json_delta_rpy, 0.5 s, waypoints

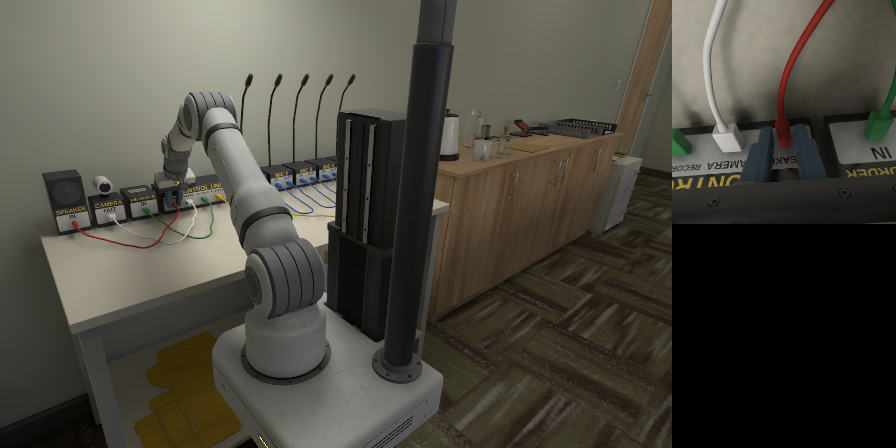R -11 -777 844, -1 -44 -90, 100 -2 0, 19. Base. Camera 380 503 1301, -60 -70 -38, -77 64 3

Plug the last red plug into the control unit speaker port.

{"arm": {"position": {"x": 0.3, "y": 11.3, "z": 17.6}, "rotation": {"roll": 0.1, "pitch": 0.0, "yaw": 0.1}, "grip": 0.22}}
